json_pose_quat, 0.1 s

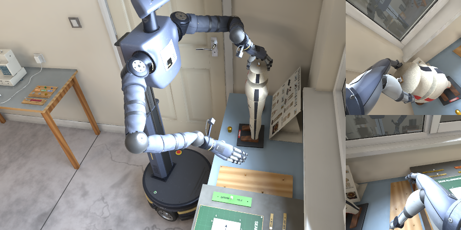R 500 -171 293, 17 62 -76, 97 -26 0, 96, tips 15 -23 117, 21 117 118, 4 117 119, -13 117 115, -28 114 95. L 508 213 519, -4 17 -98, -98 -22 0, 85, tips 16 3 125, 24 -97 125, 6 -97 125, -10 -43 56, -22 -42 51. Base. Camera 831 -1106 1477, -42 61 -68, 88 44 -15
{"right": {"position": [0.500, -0.171, 0.293], "rotation": [0.208, -0.745, -0.571, -0.273], "gripper": 0.096, "thumb": [0.015, -0.023, 0.117], "index": [0.021, 0.117, 0.118], "middle": [0.004, 0.117, 0.119], "ring": [-0.013, 0.117, 0.115], "little": [-0.028, 0.114, 0.095]}, "left": {"position": [0.508, 0.213, 0.519], "rotation": [0.055, -0.778, 0.622, 0.068], "gripper": 0.085, "thumb": [0.016, 0.003, 0.125], "index": [0.024, -0.097, 0.125], "middle": [0.006, -0.097, 0.125], "ring": [-0.010, -0.043, 0.056], "little": [-0.022, -0.042, 0.051]}, "base": [0.000, 0.000, 0.000]}

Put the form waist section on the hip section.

{"right": {"position": [0.499, -0.171, 0.293], "rotation": [0.209, -0.746, -0.570, -0.273], "index": [0.021, 0.117, 0.117], "ring": [-0.012, 0.117, 0.115]}, "left": {"position": [0.507, 0.210, 0.516], "rotation": [0.055, -0.778, 0.622, 0.070], "gripper": 0.069, "thumb": [0.018, -0.042, 0.122], "index": [0.022, -0.072, 0.126], "middle": [0.006, -0.074, 0.123], "ring": [-0.011, -0.042, 0.056], "little": [-0.021, -0.042, 0.051]}}
